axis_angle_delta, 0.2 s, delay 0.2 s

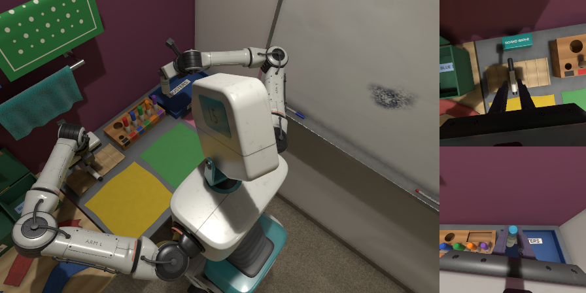R 596 -287 955, 70 -10 -71, -14 -99 0, 23. L 549 174 834, 19 0 -98, 0 -100 0, 26. Base. Camera -84 300 1799, 27 -46 -85, -78 -62 8

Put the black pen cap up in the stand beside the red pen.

right position: 0.0 0.0 0.0; gripper: 0.0
left position: 1.3 -0.1 -3.5; rotation: 0.04 1.00 0.00 7.3
base: 0.0 0.0 0.0
